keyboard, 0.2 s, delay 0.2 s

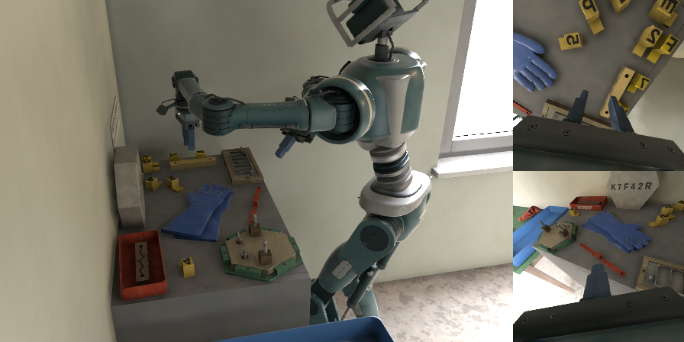R 63 589 1334, -57 56 -60, -72 0 69, 0. L -226 609 1461, 0 100 -1, -41 1 91, 38. Base. Camera 716, -1 44 90, 100 1 0

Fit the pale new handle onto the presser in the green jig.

L> d1 f26 w9 e1
